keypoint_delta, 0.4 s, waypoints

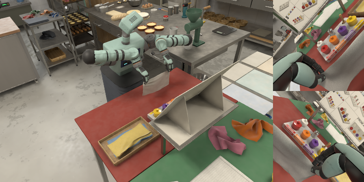R 1 823 1130, 1 100 0, 59 -1 -81, 0, tips 13 34 104, 18 45 105, 3 46 104. L 174 823 1257, 0 100 0, -59 0 81, 0, tips 14 -37 102, 18 -48 104, 3 -45 104. Base. Camera 1828, -4 62 78, 100 7 0

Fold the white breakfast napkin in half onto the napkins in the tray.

R502500501499499501499499501t501508497i499494498m500498499 L503500501498500502498500502t500496498i500504498m500501500 B501480500
